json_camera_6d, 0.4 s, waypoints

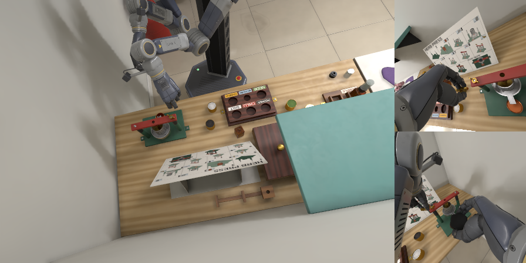R -202 -287 904, 57 70 43, -74 67 -9, 42, tips 13 18 125, 24 74 125, 6 76 126, -10 43 56, -22 42 51. L -108 -118 873, 17 30 94, -49 -80 35, 8, tips 14 -33 125, 24 -55 125, 6 -57 125, -10 -43 56, -22 -42 51. Base. Camera 999, -16 -31 -94
{"right": {"position": [-0.202, -0.287, 0.904], "rotation": [0.348, 0.263, -0.900, -0.741, 0.665, -0.092], "gripper": 0.042, "thumb": [0.013, 0.018, 0.125], "index": [0.024, 0.074, 0.125], "middle": [0.006, 0.076, 0.126], "ring": [-0.010, 0.043, 0.056], "little": [-0.022, 0.042, 0.051]}, "left": {"position": [-0.108, -0.118, 0.873], "rotation": [-0.856, 0.517, -0.016, -0.490, -0.800, 0.346], "gripper": 0.008, "thumb": [0.014, -0.033, 0.125], "index": [0.024, -0.055, 0.125], "middle": [0.006, -0.057, 0.125], "ring": [-0.010, -0.043, 0.056], "little": [-0.022, -0.042, 0.051]}, "base": [0.000, 0.000, 0.000]}

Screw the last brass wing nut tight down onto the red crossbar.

{"right": {"position": [-0.202, -0.287, 0.904], "rotation": [0.349, 0.262, -0.900, -0.740, 0.666, -0.093], "gripper": 0.027, "thumb": [0.016, 0.040, 0.120], "index": [0.023, 0.063, 0.123], "middle": [0.006, 0.064, 0.123], "ring": [-0.010, 0.043, 0.056], "little": [-0.021, 0.042, 0.051]}, "left": {"position": [-0.167, -0.105, 0.862], "rotation": [-0.869, 0.494, -0.017, -0.468, -0.812, 0.348], "gripper": 0.000, "thumb": [0.016, -0.055, 0.117], "index": [0.022, -0.045, 0.121], "middle": [0.006, -0.046, 0.120], "ring": [-0.010, -0.044, 0.056], "little": [-0.021, -0.041, 0.052]}, "base": [0.000, 0.000, 0.000]}
